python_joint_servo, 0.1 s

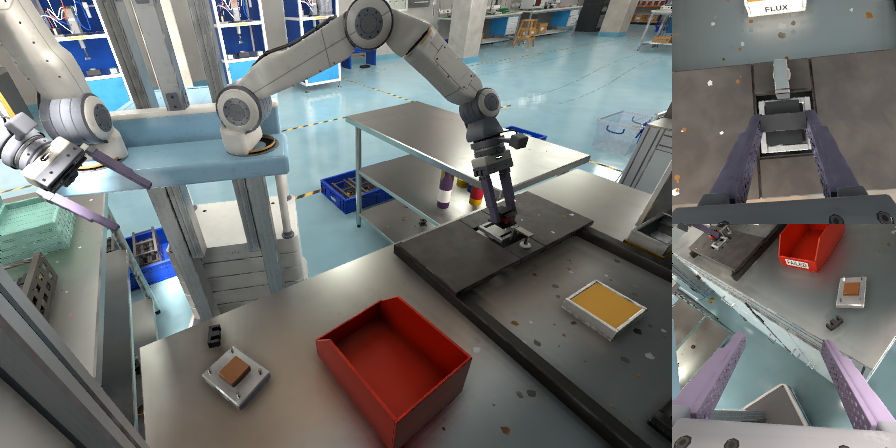R joints 2 9 145 79 52 64, 565 -7 240, 16 77 -62, 78 -48 -40, 80. L joints 75 55 77 42 37 94, 532 740 93, 47 17 -87, 35 -94 0, 43. Torso joints 807. Camera 1108 290 521, -82 9 -57, 15 99 -5
right.servo_j([0.039, 0.148, 2.531, 1.373, 0.916, 1.123])
right.gripper.move(0.080)
left.servo_j([1.308, 0.965, 1.338, 0.737, 0.654, 1.632])
left.gripper.move(0.043)
torso.move(0.807)

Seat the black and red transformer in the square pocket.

left.servo_j([1.305, 0.976, 1.339, 0.740, 0.641, 1.632])
left.gripper.move(0.033)
